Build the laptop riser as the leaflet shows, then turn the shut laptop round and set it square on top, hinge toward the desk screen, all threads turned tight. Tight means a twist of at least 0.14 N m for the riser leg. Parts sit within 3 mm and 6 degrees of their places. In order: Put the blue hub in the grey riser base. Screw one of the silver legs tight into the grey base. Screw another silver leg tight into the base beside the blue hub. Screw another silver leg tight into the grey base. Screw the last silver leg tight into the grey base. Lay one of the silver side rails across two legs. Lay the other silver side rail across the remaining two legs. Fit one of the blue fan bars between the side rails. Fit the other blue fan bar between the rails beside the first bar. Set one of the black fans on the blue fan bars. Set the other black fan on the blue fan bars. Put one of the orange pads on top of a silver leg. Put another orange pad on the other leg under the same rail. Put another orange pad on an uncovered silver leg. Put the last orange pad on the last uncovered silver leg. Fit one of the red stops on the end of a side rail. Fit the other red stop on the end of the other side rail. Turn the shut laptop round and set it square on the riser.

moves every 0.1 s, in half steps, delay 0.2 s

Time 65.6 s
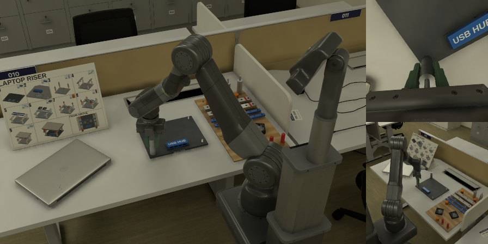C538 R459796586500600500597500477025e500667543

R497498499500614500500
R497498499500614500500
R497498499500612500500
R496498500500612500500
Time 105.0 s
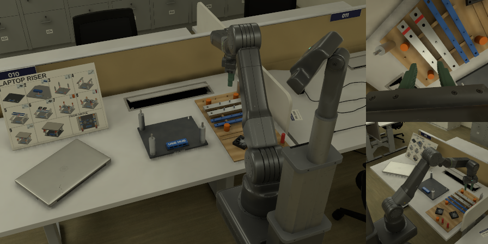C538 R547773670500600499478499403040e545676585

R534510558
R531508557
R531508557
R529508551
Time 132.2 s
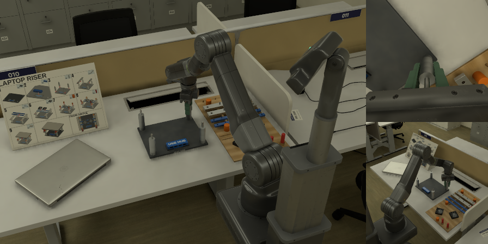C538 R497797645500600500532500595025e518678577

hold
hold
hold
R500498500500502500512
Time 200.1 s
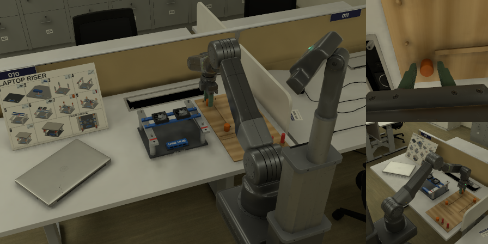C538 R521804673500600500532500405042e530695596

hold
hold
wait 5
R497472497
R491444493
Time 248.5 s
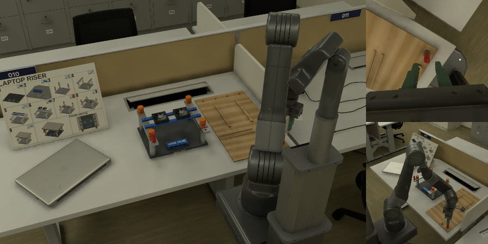C538 R596785598500600500580500440033e569651550

hold
hold
R497498499
R495498498
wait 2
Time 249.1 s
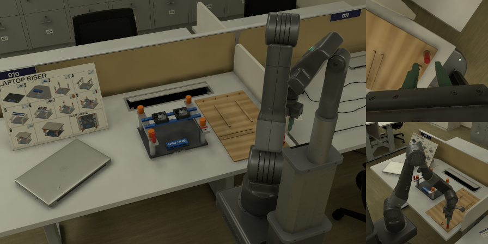C538 R596785598500600500580500440033e568651550

hold
R499516498
R501536497
R502552499
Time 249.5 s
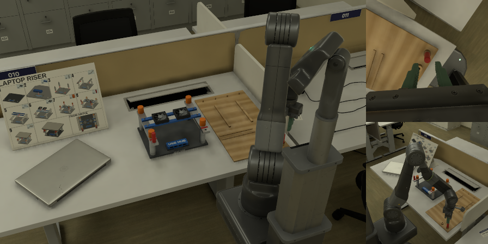C538 R595785598500600500580500440033e568651550

R500556500
R499548498
R499534498500500500476
R499518498
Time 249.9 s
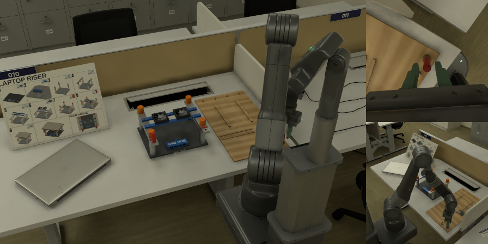C538 R595795598500600500580500440033e570656559

R499506498
hold
hold
hold
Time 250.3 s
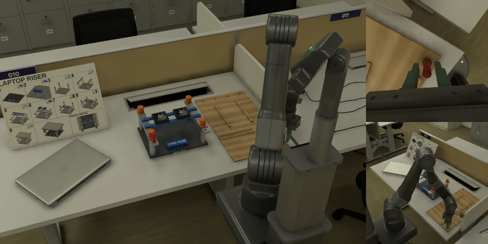C538 R596800598500600500580500440020e571658563

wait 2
R495470498500498500500
R488440498500494500500
R458420497500488500500
R425414495500482500500
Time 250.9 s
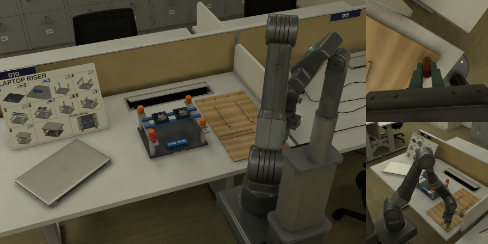C538 R595799598500600500580500440015e571657561

R402418496500478500500
R393428495501478502500
R383446497499478503500
R376464496498478501500
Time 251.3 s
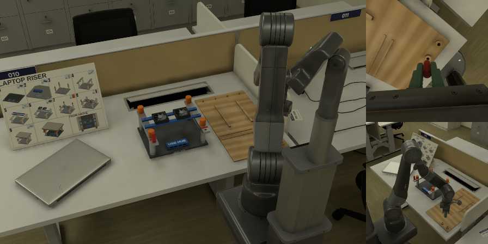C538 R582780597501600500587499450015e561648544

R369482496500478500500
R367494497501480502500
R369500496499480503500
R369502496499478503500
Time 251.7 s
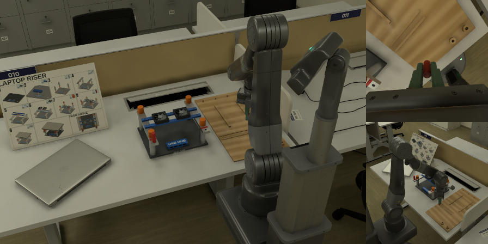C538 R559772597501600500593499463015e553645533

R369502496501478502500
R376504498501482502500
R409512498499486503500
R444520499499490503500
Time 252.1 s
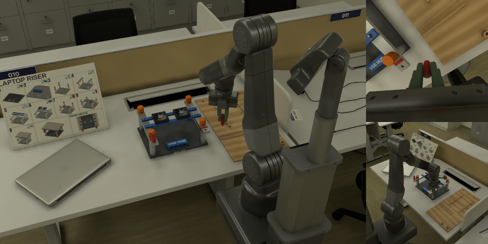C538 R528772596501600500598499480015e544646534

R477518501
R494506500
hold
hold
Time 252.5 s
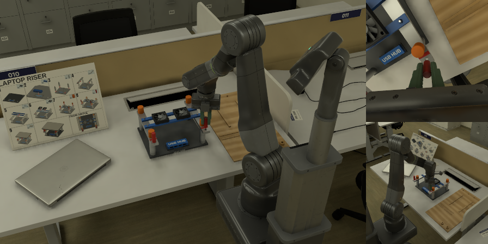C538 R514775595500600500599500488015e537648537

hold
hold
R502500499
hold
R502500499
R502500499
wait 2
R502500499
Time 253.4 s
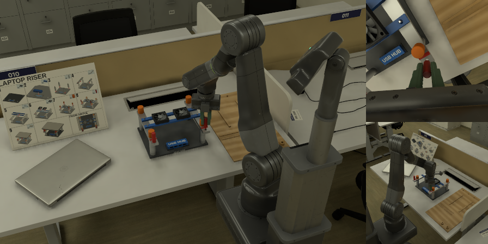C538 R514775596500600500599500487015e537648537

R502504499
R501506497
R501508497
R500508500
R500510500
R502510499
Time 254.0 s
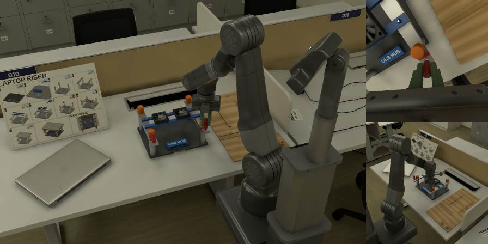C538 R514776595500600500599500487015e537649538

R501510497
R502506499
hold
hold
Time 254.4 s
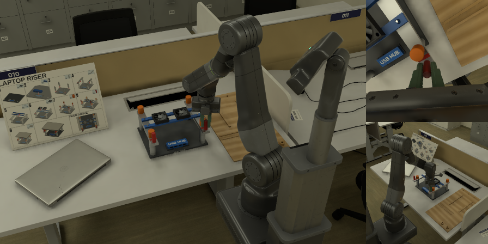C538 R514779596500600500599500487015e535650539

hold
R501498497500500500512
hold
hold
R500498500
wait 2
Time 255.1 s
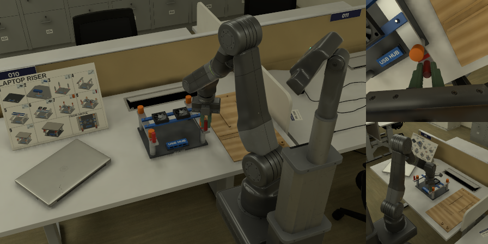C538 R514779595500600500599500487015e535650539

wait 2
R502494499
R502482499e500484500
R501466497e498466501
R501454497e500454500
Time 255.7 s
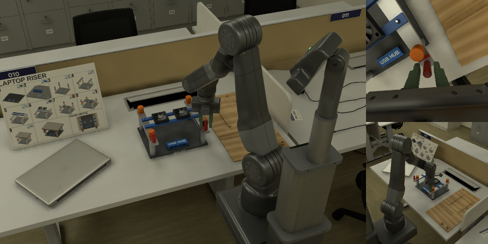C538 R514778596500600500599500487027e536650539

R501448497e504454494
R502450499e504456494
R500454500e501458497
R500460500e498460501
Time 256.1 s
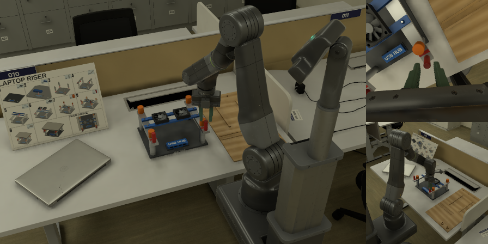C538 R514771595500600500599500487027e536641538

R502464499e497460503
R502472499e493464509
hold
hold
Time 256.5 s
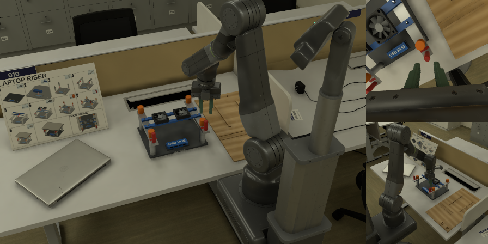C538 R514761596500600500599500487027e536632538

hold
hold
hold
R471498498500522500508
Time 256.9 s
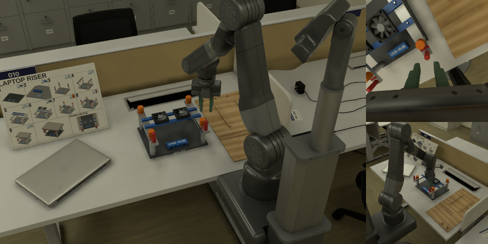C538 R514759596500600500599500487027e535630540

R436498497500546500522
R402500498500570500500
R383500499500588500536
R373498499500596500500
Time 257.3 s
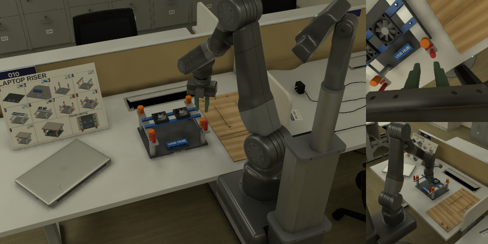C538 R508759596500600500596500471027e533631540

R370498498501598502521
R370500498501598502500
R370500498501598502514
R371498500501596502500
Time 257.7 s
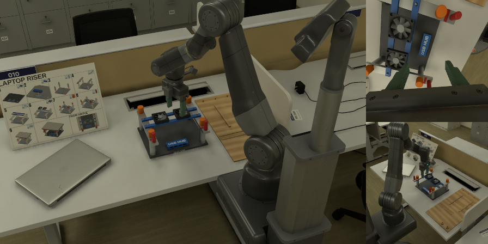C538 R481759595500600500557500418077e519636541

R373498499501596502514
R373500499499598503500
R377502499499592503505
R396506498501568502500
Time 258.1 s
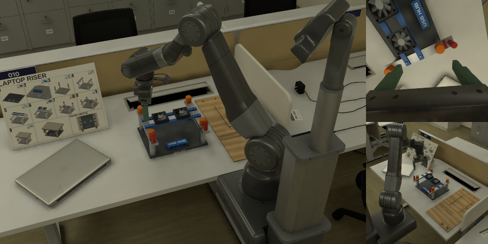C538 R452759595501600501488501401105e504644543

R419512498500542500500
R435516498501520502500
R440522500501506502500
R440524500
